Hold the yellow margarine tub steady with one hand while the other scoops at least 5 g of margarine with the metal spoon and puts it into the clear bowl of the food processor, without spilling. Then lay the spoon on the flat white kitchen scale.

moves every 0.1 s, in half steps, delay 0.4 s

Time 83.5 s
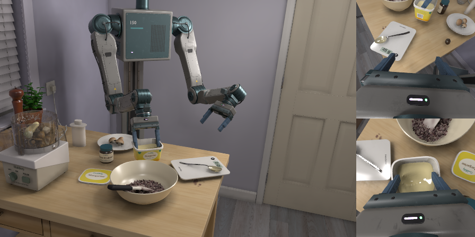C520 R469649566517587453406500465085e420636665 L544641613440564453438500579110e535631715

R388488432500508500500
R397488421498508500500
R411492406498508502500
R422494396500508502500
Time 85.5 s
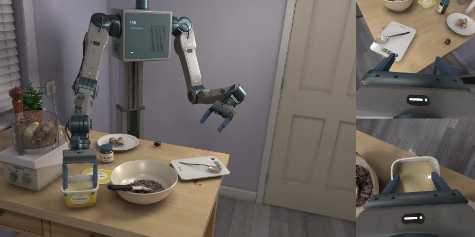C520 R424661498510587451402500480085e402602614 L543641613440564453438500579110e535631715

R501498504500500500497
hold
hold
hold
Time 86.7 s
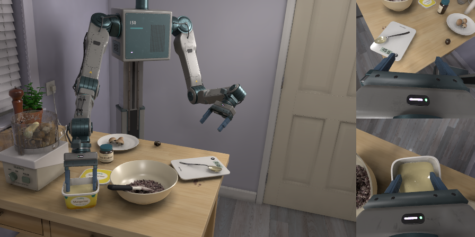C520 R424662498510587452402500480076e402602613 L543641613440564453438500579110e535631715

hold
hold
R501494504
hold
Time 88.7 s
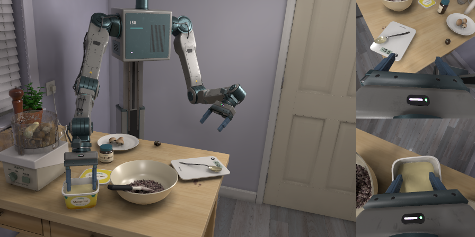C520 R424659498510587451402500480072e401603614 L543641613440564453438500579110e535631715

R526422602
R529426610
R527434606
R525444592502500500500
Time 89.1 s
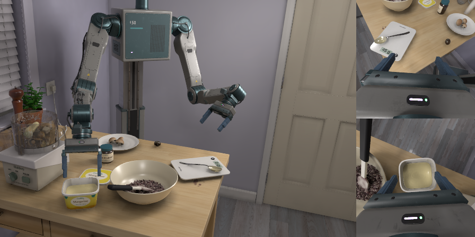C520 R425647504510587451402500480110e396609620 L543641613440564453438500579110e535631715

R520458569
R514472548
R507484527
hold
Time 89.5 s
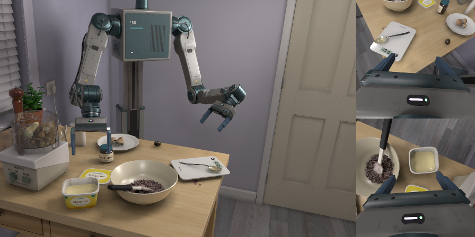C520 R430634522510586451402500480110e391618629 L543641613440564453438500579110e535631715

hold
hold
hold
hold
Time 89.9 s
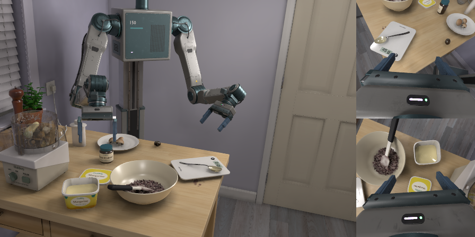C520 R432630530510587451402500480110e391619631 L544641613440564453438500579110e535631715

hold
hold
hold
hold
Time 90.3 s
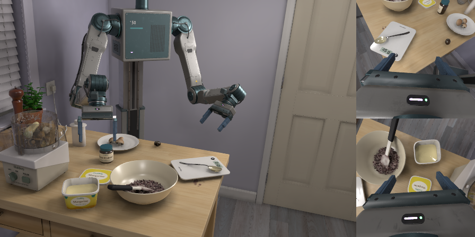C520 R432630530510587451402500480110e391619631 L543641613440564453438500579110e535631715

hold
hold
hold
hold
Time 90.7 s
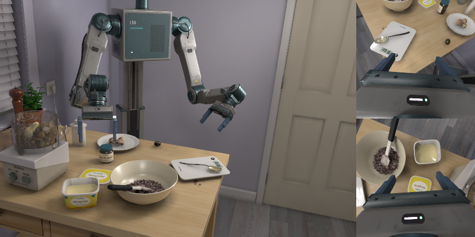C520 R432630530510587451402500480110e391619631 L543641613440564453438500579110e535631715

hold
hold
hold
hold
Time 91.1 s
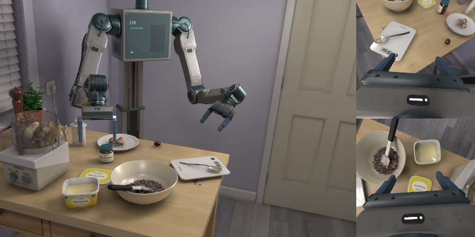C520 R432630530510587451402500480110e391619631 L543641613440564453438500579110e535631715

hold
hold
hold
hold
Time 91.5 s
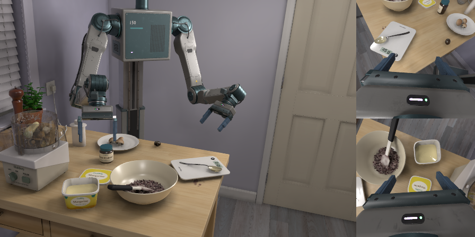C520 R432630530510587451402500480110e391619631 L543641613440564453438500579110e535631715

done
